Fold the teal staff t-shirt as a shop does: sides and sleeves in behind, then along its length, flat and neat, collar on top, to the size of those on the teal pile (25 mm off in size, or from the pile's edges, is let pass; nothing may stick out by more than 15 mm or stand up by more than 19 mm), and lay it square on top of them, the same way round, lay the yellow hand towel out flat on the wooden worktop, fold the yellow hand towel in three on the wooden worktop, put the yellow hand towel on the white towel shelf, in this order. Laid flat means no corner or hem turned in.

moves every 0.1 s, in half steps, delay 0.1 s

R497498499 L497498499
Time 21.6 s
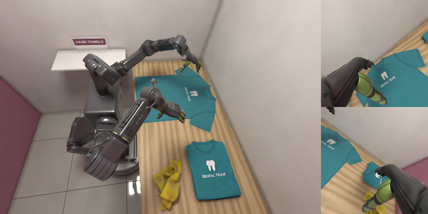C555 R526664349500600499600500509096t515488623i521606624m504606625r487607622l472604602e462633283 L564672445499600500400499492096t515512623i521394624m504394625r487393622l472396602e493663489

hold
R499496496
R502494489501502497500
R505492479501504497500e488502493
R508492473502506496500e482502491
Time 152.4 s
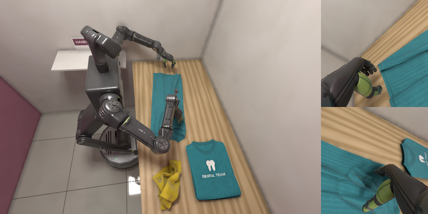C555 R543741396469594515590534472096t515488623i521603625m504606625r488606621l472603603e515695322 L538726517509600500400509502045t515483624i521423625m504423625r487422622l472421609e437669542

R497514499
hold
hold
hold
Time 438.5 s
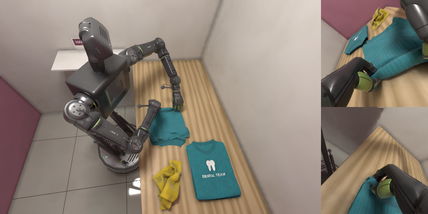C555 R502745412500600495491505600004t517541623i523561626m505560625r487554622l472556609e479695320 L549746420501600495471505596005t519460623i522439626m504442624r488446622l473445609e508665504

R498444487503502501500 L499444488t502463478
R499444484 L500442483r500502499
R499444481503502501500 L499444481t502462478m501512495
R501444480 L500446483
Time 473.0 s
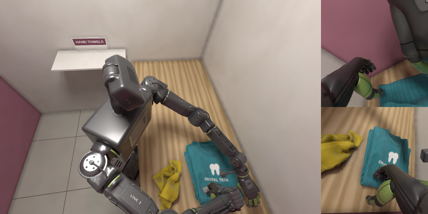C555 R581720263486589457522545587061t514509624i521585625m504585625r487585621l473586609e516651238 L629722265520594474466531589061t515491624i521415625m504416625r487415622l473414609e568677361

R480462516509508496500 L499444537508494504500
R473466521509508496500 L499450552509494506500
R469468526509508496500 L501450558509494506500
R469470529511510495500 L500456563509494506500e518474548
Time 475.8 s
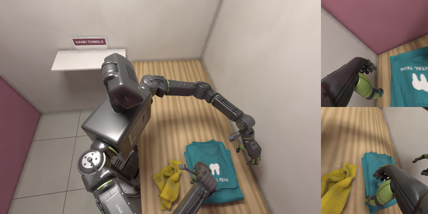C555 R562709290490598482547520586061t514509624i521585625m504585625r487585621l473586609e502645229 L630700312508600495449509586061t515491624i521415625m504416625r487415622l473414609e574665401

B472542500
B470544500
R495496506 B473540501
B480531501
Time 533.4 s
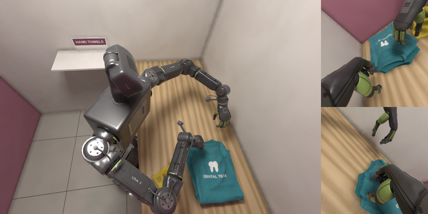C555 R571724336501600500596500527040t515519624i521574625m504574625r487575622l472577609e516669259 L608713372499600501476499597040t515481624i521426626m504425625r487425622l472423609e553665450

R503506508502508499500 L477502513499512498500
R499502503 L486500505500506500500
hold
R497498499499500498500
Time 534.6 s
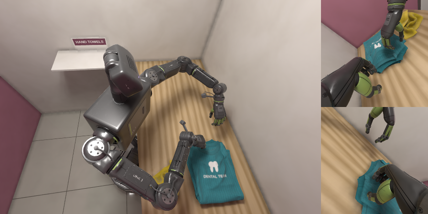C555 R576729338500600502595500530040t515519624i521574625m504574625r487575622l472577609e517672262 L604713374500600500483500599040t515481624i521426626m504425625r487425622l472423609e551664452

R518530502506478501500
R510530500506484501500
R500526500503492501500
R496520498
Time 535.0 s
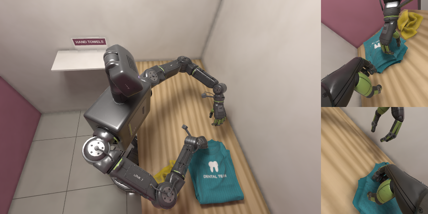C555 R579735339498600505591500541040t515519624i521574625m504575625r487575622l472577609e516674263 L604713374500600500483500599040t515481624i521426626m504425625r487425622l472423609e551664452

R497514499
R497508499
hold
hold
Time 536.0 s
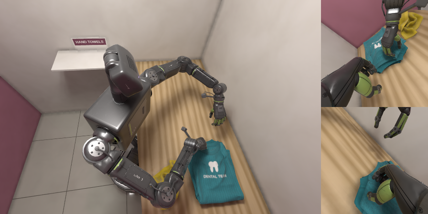C555 R579739339498600505591500542040t515519624i521574625m504575625r487575622l472577609e515676263 L604713374500600500483500599040t515481624i521426626m504425625r487425622l472423609e551664452

R497504499
R497504499
R497506499
R497506499
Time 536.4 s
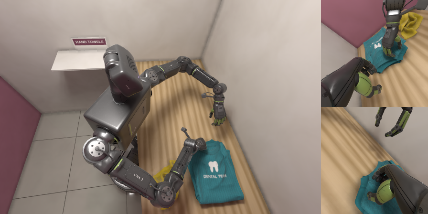C555 R579740339498600505591500542040t515519624i521574625m504574625r487575622l472577609e515677264 L604713374500600500483500599040t515481624i521426626m504425625r487425622l472423609e551664452

R497506499
hold
Rm500500501
Rt500501501
R496504498
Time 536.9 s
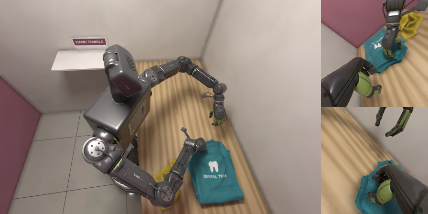C555 R579740339498600505591500542040t515519625i521574625m504574625r487575622l472577609e515677264 L604713374500600500483500599040t515481624i521426626m504425625r487425622l472423609e551664452

R496504498
Rm501501500
hold
hold
R496504498t501501500m500501501
hold
Rt501501499
hold
Rm500502500
hold
Rm499502500
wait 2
Rt500506500i500498500m500499500r500495500l500495500
Rt501518497i500491499m500495499
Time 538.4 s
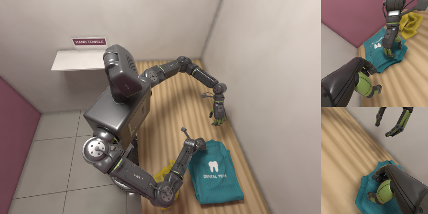C555 R579741339498600505591499542040t515520624i521574625m504574625r487574622l472576609e515677264 L604713374500600500483500599040t515481624i521426626m504425625r487425622l472423609e551664452

R499506498t503530492i500485497m500492498r500495500l500495500
Rt503528491i500484496m500490498r500496500l500496500
Rt501513496i500491498r500495500l500495500
R493504497t499497502i500499500m500495500r500494500l500494500
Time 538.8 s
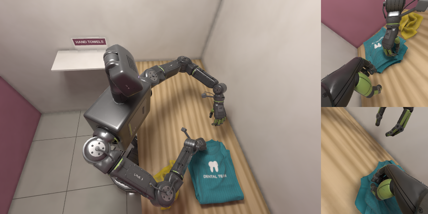C555 R579741339499600505591499542003t517546618i521561623m504566623r488568622l472570609e515678264 L604713374500600500483500599040t515481624i521426626m504425625r487425622l472423609e551664452

Rt499492504i500501501m500498501r500494500l500495500
R495504496t499490504i500501501l500496500
R495506496t499492503i500502501m500499501r500496500l500497500
Rt499494502i500502501m500499501
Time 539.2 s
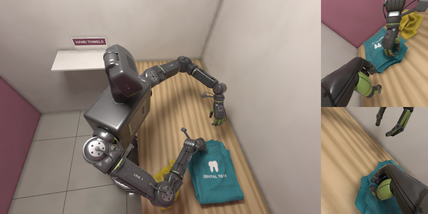C555 R579741339499600505591499542011t516537622i521561623m504565623r487562622l472564609e515678264 L604713374500600500483500599040t515481624i521426626m504425625r487425622l472423609e551664452

Rt499495501i500503501m500500501r500499500
Rt499493502i500505502m500502502r500504500l500504500
Rt499490502i500508502m500505502r500508500l500508500
Rt500490501i500508501r500509500l500509500
Rt500490501i500509501m500506501
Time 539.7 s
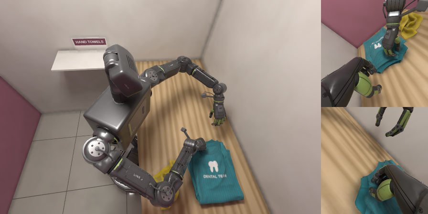C555 R579741339499600505591499542019t515531624i521564625m504566624r487566622l472568609e515678264 L604713374500600500483500599040t515481624i521426626m504425625r487425622l472423609e551664452

Rt500490501i500508501m500506502
Rt500491501i500507501m500506502
R496506498i500507501m500506502
Rt500501500i500501500m500502501r500494500l500494500
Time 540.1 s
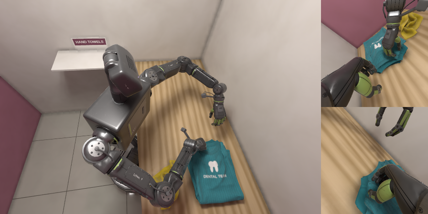C555 R579741339499600505591499542029t516525624i521569625m504568624r487571622l472572609e515678264 L604713374500600500483500599040t515481624i521426626m504425625r487425622l472423609e551664452

Rt500511498i500496499m500499500
Rt501521495i500490498m500496499
R496504498t502529490i500485496m500494498
R496504498t503530487i500483495m500492498
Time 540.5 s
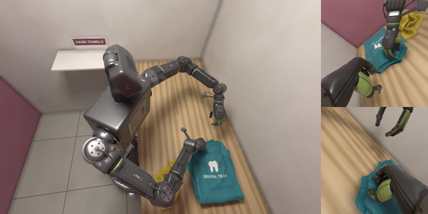C555 R579741339499600505591499542014t516537621i521564624m504566624r487565622l472567609e515678264 L604713374500600500483500599040t515481624i521426626m504425625r487425622l472423609e551664452

R495504496t502517493i500489497r500498500l500498500
R495504496t501507498i500493499m500496500r500497500l500497500
Rt500501500i499495499m500498501r500495500l500496500
R496506498t499498502i499497500r500495500l500496500
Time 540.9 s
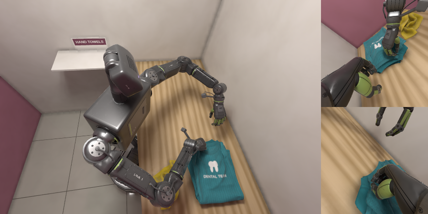C555 R579741339499600505591499542000t517546619i521560624m504561623r487564622l472564609e515678264 L604713374500600500483500599040t515481624i521426626m504425625r487425622l472423609e551664452

Rt499495502i500498500m500499501r500495500l500497500
Rt499495502i500499500m500500501r500498500
R495508496t499492503i500502501m500502502r500501499l500502500
Rt499491503i500503501r500502499l500503500
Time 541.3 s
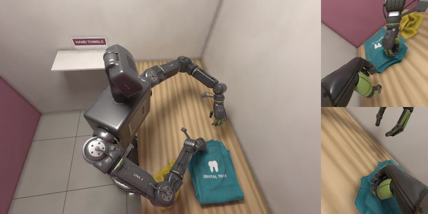C555 R579741339499600505591499542004t515540622i521559624m504560623r487560622l472561609e515678264 L604713374500600500483500599040t515481624i521426626m504425625r487425622l472423609e551664452

Rt500491503i500504502r500503500l500504500
Rt500500501i500502501r500497500l500497500
R495506496t501511497i500496499m500499500
Rt502520492i500491497m500496499
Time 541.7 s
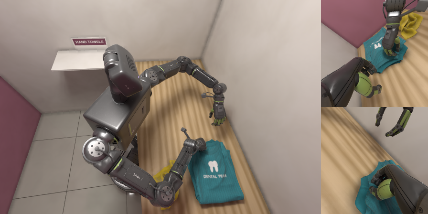C555 R579741339499600505591499542007t515538623i521559624m504561624r487559622l472561609e515678264 L604713374500600500483500599040t515481624i521426626m504425625r487425622l472423609e551664452

Rt502518493r500497500l501498500
Rt503519491i499489496m500494499
Rt503520490i499488496l500499500
Rt504529483i499482493m501491497l500499500
R495508496t505530482i499481492r500499500l500498500
Rt505532480i499480491m501491496r500498500
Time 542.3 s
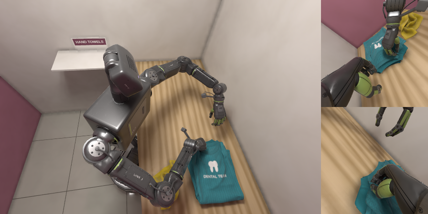C555 R579741339499600505591499542000t516545621i520558624m504557623r487557622l473558609e515678264 L604713374500600500483500599040t515481624i521426626m504425625r487425622l472423609e551664452

Ri499479491m500491496l500498500
R495506496t505532480r500498500
hold
R497506495498500501500m501491496l500499500
Ri503478490
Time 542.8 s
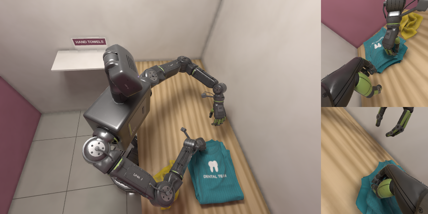C555 R579741340499600505591499542000t514545621i517559624m503557623r487555622l473557609e515678264 L604713374500600500483500599040t515481624i521426626m504425625r487425622l472423609e551664452

hold
R497506495t506533480
Rt505532480
Ri496479491m500490496r500499500
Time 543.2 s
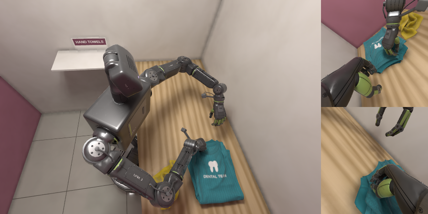C555 R579741339499600505591499542000t516546621i524558624m504557624r487554622l473556609e515678264 L604713374500600500483500599040t515481624i521426626m504425625r487425622l472423609e551664452

Rl500499500
hold
Rt506533480i498478490m501490496
R499498498500500500500r500499500
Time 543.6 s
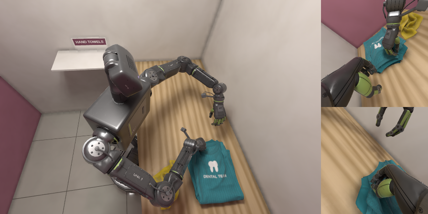C555 R579741340499600505591499542000t514546621i520558625m503556624r487553622l473555609e515678264 L604713374500600500483500599040t515481624i521426626m504425625r487425622l472423609e551664452

R498498497
R497496495t505533479m501489495l500499500
R497488492
R498478494
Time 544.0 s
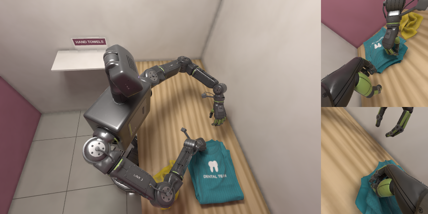C555 R579740339498600505591499542000t516547621i525556625m504557624r487553622l472555609e515677263 L604713374500600500483500599040t515481624i521426626m504425625r487425622l472423609e551664452

R498470494
R497466492
R499464491
R499466488
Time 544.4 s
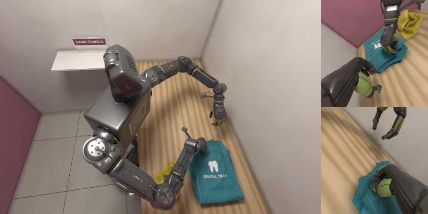C555 R579734337499600505591499542000t516547621i526556625m504557624r487553622l473554609e515674261 L604713374500600500483500599040t515481624i521426626m504425625r487425622l472423609e551664452

R501468487
R503466486
R503466483
R504468481
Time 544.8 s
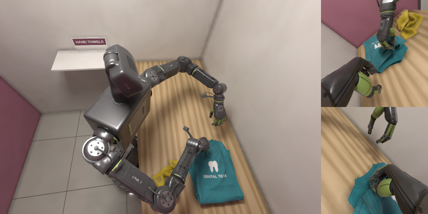C555 R580727335499600505591499542000t516547621i526556625m504557624r487553622l473554609e515670258 L604713374500600500483500599040t515481624i521426626m504425625r487425622l472423609e551664452

R502472482
R501476484e503476493
R501480487e502482496
R500486490
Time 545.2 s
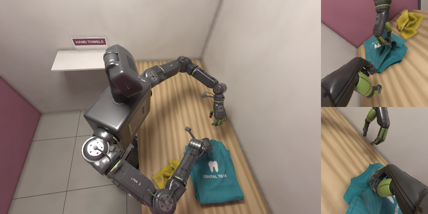C555 R581722331499600505591499542000t516547621i526556625m504557624r487553622l473554609e515666256 L604713374500600500483500599040t515481624i521426626m504425625r487425622l472423609e551664452

R498494494
hold
hold
R497496499
hold
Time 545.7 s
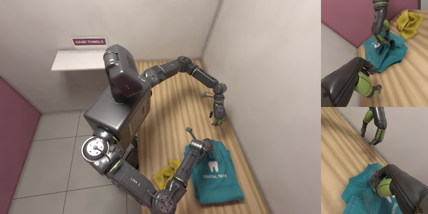C555 R581721330499600505591499542000t516547621i526556625m504557624r487553622l473554609e514666255 L604713374500600500483500599040t515481624i521426626m504425625r487425622l472423609e551664452

hold
R497498499
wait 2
R499496496
R502492492
R504486488500498500500
R507482485500496500500
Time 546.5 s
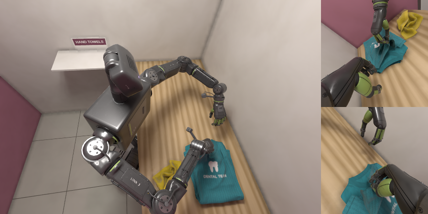C555 R582720329498600505590499543000t516547621i526556625m504557624r487553622l473554609e514665255 L604713374500600500483500599040t515481624i521426626m504425625r487425622l472423609e551664452

R511478480498494501500
R513474477498494501500
R512472475500494500500
R514472474500494500500
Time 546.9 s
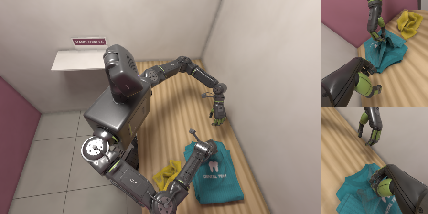C555 R584715325497600505589500547000t516547621i526556625m504557624r487553622l473554609e514661253 L604713374500600500483500599040t515481624i521426626m504425625r487425622l472423609e551664452

R514474474500492500500
R512474475500492500500
R510474476499494498500
R510476479499496498500
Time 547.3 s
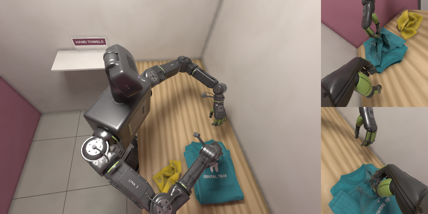C555 R588710319497600504586500551000t516547621i526556625m504557624r487553622l473554609e513659252 L604713374500600500483500599040t515481624i521426626m504425625r487425622l472423609e551664452

R507484485500496500500
R505488489
R501492494500498500500
R498494497
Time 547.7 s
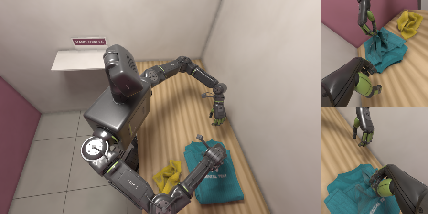C555 R590707317497600504584500554000t516547621i526556625m504557624r487553622l473554609e513658251 L604713374500600500483500599040t515481624i521426626m504425625r487425622l472423609e551664452

hold
hold
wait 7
L489498498502498499500t500507500i500492499m500493500r500492500l500493500
L479498495503496498500t500519500i500480499m500481500r500480500l500483498
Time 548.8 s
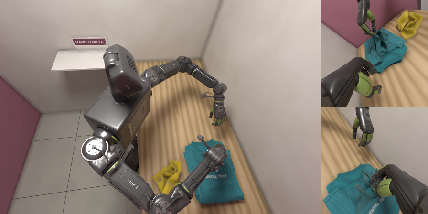C555 R590707316497600504584500554000t516547621i526556625m504557624r487553622l473554609e513658251 L604713374500600500483500599040t515481624i521426626m504425625r487425622l472423609e550664453

R497498499 L470500491503492498500t501528500i500474500m500474501r500471500l500476494
L462500487506490498500t500525499i500479500m500476500r500478500l500481493
L454502486508488497500m500485499l500489495
L449502482509486496500i500494498m500493499r500495499
